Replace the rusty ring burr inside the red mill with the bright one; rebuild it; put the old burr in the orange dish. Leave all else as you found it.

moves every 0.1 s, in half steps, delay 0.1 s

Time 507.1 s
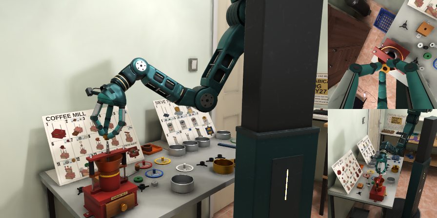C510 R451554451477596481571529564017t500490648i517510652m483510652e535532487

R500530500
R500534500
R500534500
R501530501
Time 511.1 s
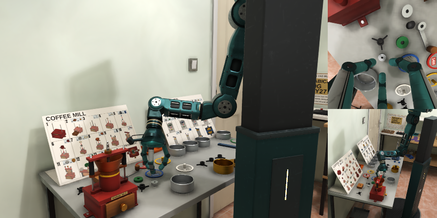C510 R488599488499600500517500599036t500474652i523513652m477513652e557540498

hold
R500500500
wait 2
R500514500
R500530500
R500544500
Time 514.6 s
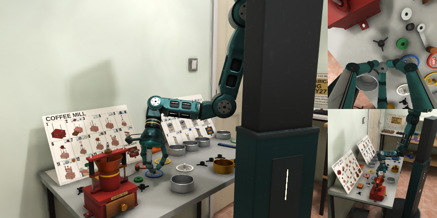C510 R486596486499600500520500598021t500482651i516509651m483510651e556540498

R464396465499516499500t500508497
R464396465499512499500i489494494
R464398465500508500500m511493494
R466402464m511493494
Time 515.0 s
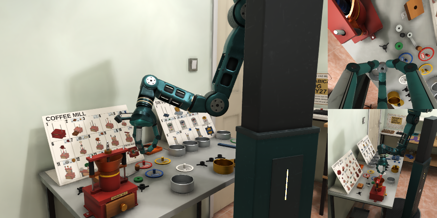C510 R478574479500600500530500595021t500482651i516509651m483510651e548538496

R464418462500496500500i490494495m511493494
R462442459499488499500
R459468454499480499500
R456486448500472500500
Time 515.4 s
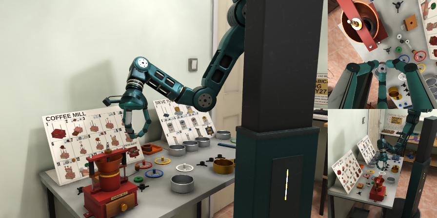C510 R471559471500600500526500597021t500482651i516509651m483510651e535533493

R460500452500470500500
R471510464500476500500
R485512481500486500500
Rt500508496m511492494
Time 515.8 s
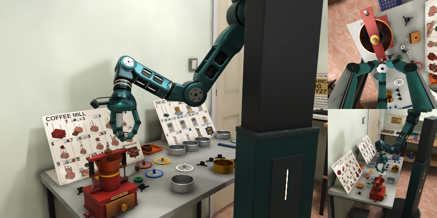C510 R464559462501600500509500600021t500482651i516509651m483510651e526527489

R500500500m511492494
R500498500499500501500m511492494
R500500500m511492494
Rm511492494
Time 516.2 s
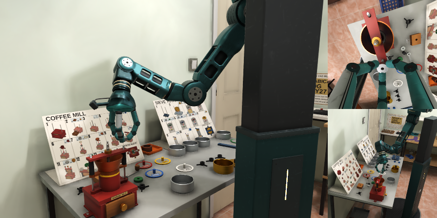C510 R463560461500600500506500600020t500482651i516509651m483510651e525526488

Rm511492494
Rm511492494
Rm511492494
Rm511492494
Rm511492494
R500504500m511492494
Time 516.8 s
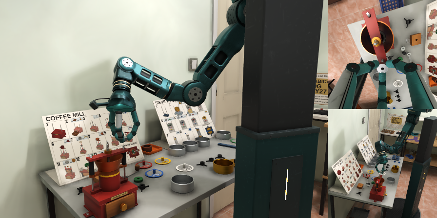C510 R463560461500600500506500600020t500482651i516509651m483510651e525526489

R500514500m511492494
R500520500m511492494
R500518500m511492494
R499514499m511492494
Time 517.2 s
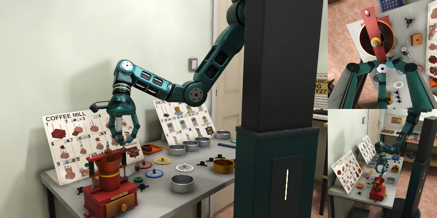C510 R463563461500600500506500600020t500482651i516509651m483510651e526527489

R500514500m511492494
R500512500m511492494
Rm511491494
Rm510491494
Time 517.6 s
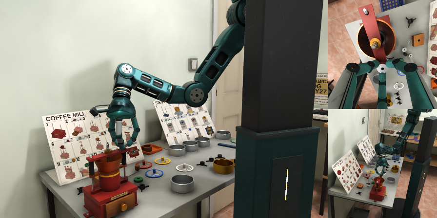C510 R463566461500600500506500600020t500482651i516509651m483510651e526527489

Rm510491494
Rm510491494
Rm510491494
Rm510491494
Rm510491494
Rm510491494
Rm510491494
Rm510491494
Rt500504498i495497497m505495497
Rt500499500i499500500m501500500
R501498510i501500500m499500500
R502500528t500499500i501501500m499501500
R489502529t500499500i502501500m498501500
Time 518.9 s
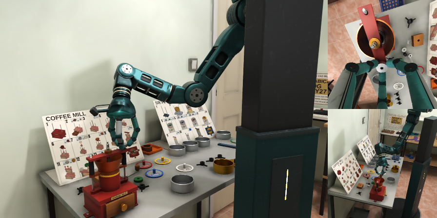C510 R463565462500600500506500600023t500480652i517510652m482510652e526527489

R464502512t500502498i503502500m497502500
R459502483i503502500m498501500
R484502451t500504497
R523500443t500500499
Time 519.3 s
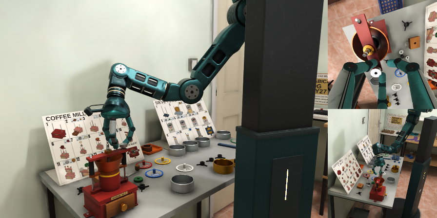C510 R458565463500600500506500600031t500477652i519511651m477513652e522524489

R557500449t500499500m508495497
R563500485t500498501m513492496
R551502534i501500500m507496498
R522504567m501500500
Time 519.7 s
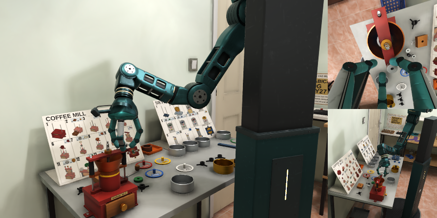C510 R466565456498600499505501600036t500477651i528516654m480512651e528528487

R491504578i489494497
R456498544t500499500i489494497m498501501
R435498498i497498500m498501501
R436502464t500512497i500500501
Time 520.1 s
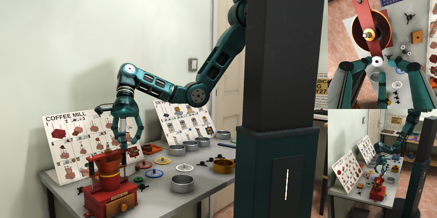C510 R465565466501600499505501600038t500465654i521512652m480512651e528528491

R469504441t500512497
R519502444t500503500i502501500
R559498455t500499501m510494498
R568498488m515492497
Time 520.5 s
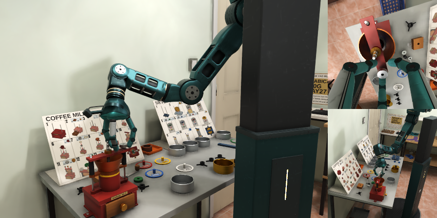C510 R460566458501600500506500600038t500477652i521512652m470518654e523525487

R551500531t500498500m507496498
R521504563m501499499
R485506572t500499500i487492497m498501500
R452500542i489494497
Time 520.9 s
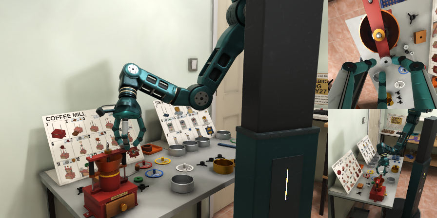C510 R468566461500600500506500600038t500475652i529517654m480511652e531530489

R435498498i497498500
R439502464t500511497i501500500
R473504440t500511497
R520500443t500502499
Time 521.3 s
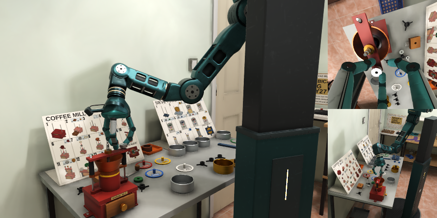C510 R457566462501600501506499600037t500474652i521512652m473515653e522524489

R559498455t500499500m509495498
R565498491t500498501m514492497
R553500533m507496499
R521504563m501499500
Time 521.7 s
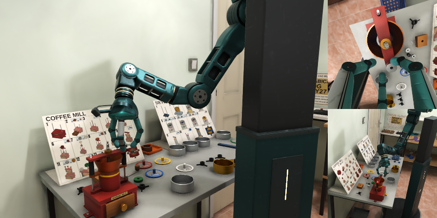C510 R465565456499600500506501600039t500474652i527516653m477513652e528528487

R485504572i488493497
R452498542i490494497m498501500
R435498498i497498499
R439502464t500511497i500500501
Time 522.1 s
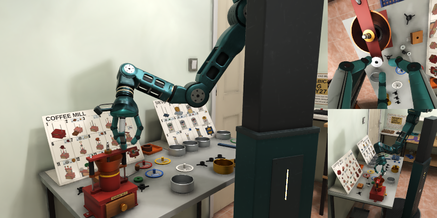C510 R463565466500600499505501600041t500464655i521512652m478513652e528528491

R473502440t500511497i502501501
R520500443t500502499
R559498455m509495498
R567498489t500498501m514492497
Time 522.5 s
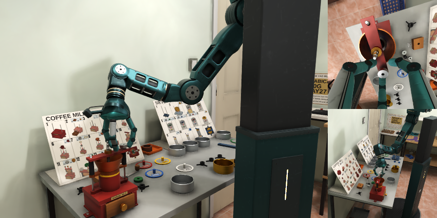C510 R459566459501600500506500600042t500476652i522513652m467519655e523525487

R553500533m506496499
R521504563m501499500
R485504572i487493497
R452498542i490494497
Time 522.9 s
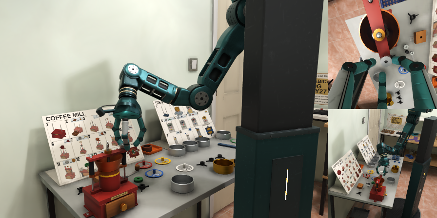C510 R467566463500600500506500600038t500474653i527515653m479512652e531530489

R435498498i497498499m499501500
R439502464t500511497i501500500
R473504440t500511497
R520502443t500502499
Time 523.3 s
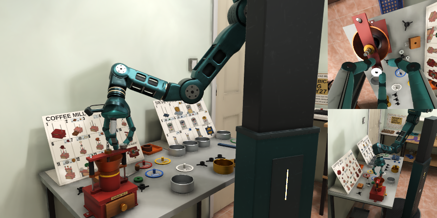C510 R458565463500600500506500600036t500472653i521512652m477513652e522524489

R559498455m509495498
R565498491m513492497
R551500534m506496498
R519504564m501499500
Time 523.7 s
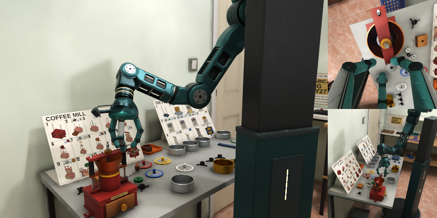C510 R466565457498600500506500600041t500474652i531518654m478513652e528528487

R485504572t500499500i488493497
R452498542i490494498
R435498498i497498499
R440500463t500511498i501500500
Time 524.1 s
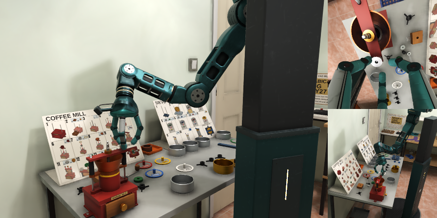C510 R463565466500600499505501600041t500463654i521512652m478513652e528528491

R473502440t500511498
R520502443t500503500
R559500455t500499500
R567498489t500498500m513492496
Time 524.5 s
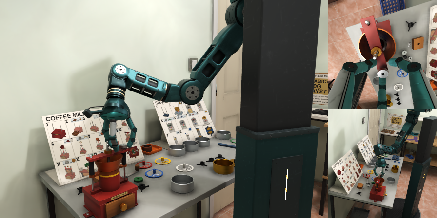C510 R459566459501600500506500600042t500476652i523513652m467519655e523525487

R551500534m506497498
R519504564i495497499m501499500
R484504570i487493497
R452498540i490494497
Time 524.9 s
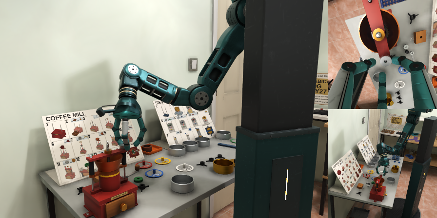C510 R467566464500600500506500600038t500474652i526515653m478513652e531530490

R435498498i497498499
R450500476t500511498i501500500
R501502472t500510498i502501501
R532502481t500503500
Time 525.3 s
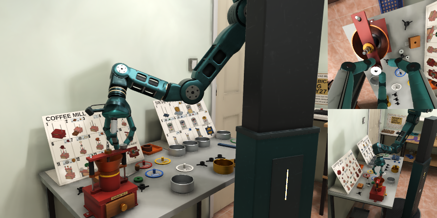C510 R459565464500600500506500600035t500472653i521512652m478513653e523525490

R531498490t500499500
hold
hold
hold
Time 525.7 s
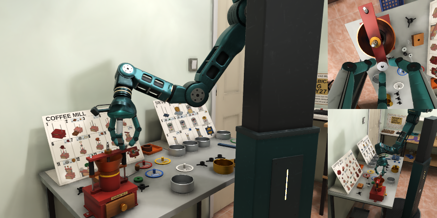C510 R464565462500600500506500600036t500474652i523513653m477513653e527527489

hold
hold
hold
hold
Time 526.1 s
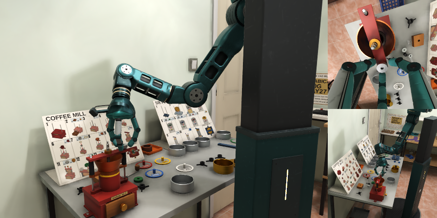C510 R463566461500600500506500600036t500474652i523513653m477513653e527527489

hold
hold
R496502498
hold
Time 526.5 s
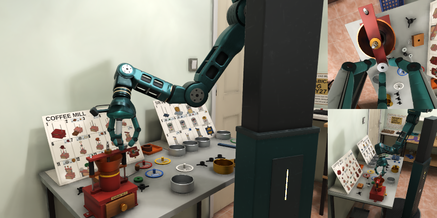C510 R463566461500600500506500600036t500474652i523513653m477513653e527527489

hold
hold
R501500518
R498500532
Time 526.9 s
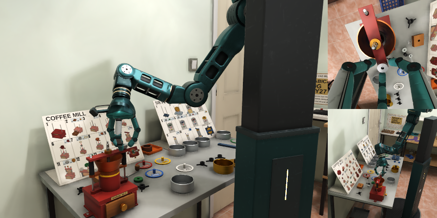C510 R463566461500600500506500600036t500474652i523513653m477513653e526527489

R475500521
R456500495
R469500461t500504499
R503500439
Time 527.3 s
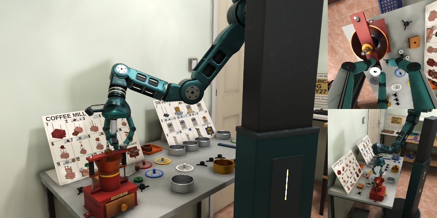C510 R457566463500600500506500600037t500473653i523513653m477514653e523525490

R544500445
R565498466m512493497
R559500513m511494496
R535500552m503498499
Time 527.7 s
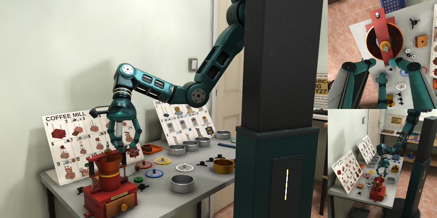C510 R465565456499600500506500600039t500474652i526515654m477513653e527527486

R504504574i493496498m499500500
R470502561i489494497
R443498518i495497498
R433500481i499499499
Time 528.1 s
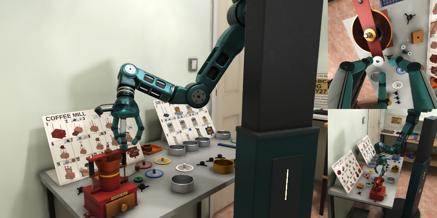C510 R464565466500600499505501600042t500464655i522513652m478513652e529529491

R456504451t500512497i501500500
R498502436t500504499
R544498447t500501500m505497499
R567496469t500499500m514492497
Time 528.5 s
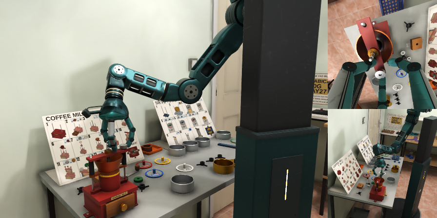C510 R459566459501600500506500600044t500475652i522513652m466520655e522524487

R561500512m512493496
R537502548t500499500m503498499
R502506572i492495498m499500500
R469502563i488493497m498501501
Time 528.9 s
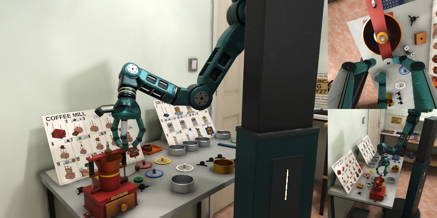C510 R468566461499600500506500600040t500474652i530517654m479512651e531530489

R441498520i495497499
R434500480i499499500
R458502449t500513497
R495502439t500505499i501501500
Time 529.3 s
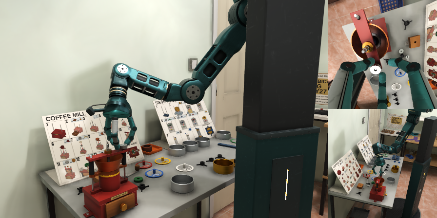C510 R459565464500600500506500600037t500470653i522512652m478513652e523525490

R528500468t500501500
R540498504m513493497
R529498514m513492496
Rt500499500m506496498
